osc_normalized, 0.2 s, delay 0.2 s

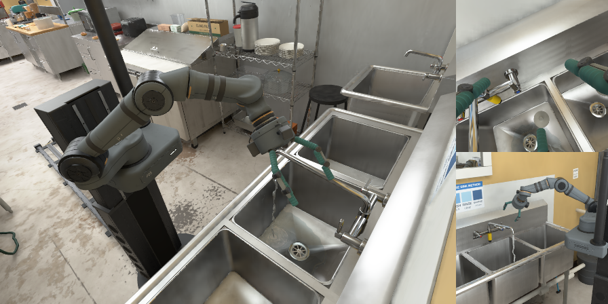R 660 51 1124, 65 -30 -69, -9 -94 33, 128. Base. Camera 740 -394 1617, -44 65 -62, 87 49 -11

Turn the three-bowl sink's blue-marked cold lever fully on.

done
